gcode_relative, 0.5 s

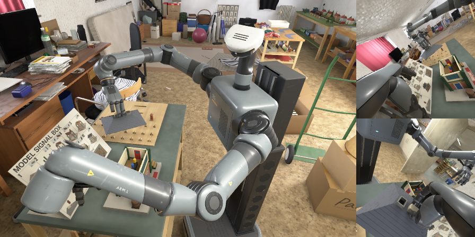R 545 -210 273, 0 1 -100, -27 96 1, 10, tips 17 34 123, 25 61 124, 6 60 124, -14 43 56. L 656 224 324, 4 -26 -97, -12 96 -26, 96, tips 17 13 122, 29 -106 123, 6 -107 125, -18 -107 121. Base. Camera 475 682 829, -20 -80 -57, -97 23 1

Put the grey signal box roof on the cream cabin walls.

T1 G91 G1 X-12.0 Y85.6 Z7.3 A0.3 B0.3 C20.6 S0.0
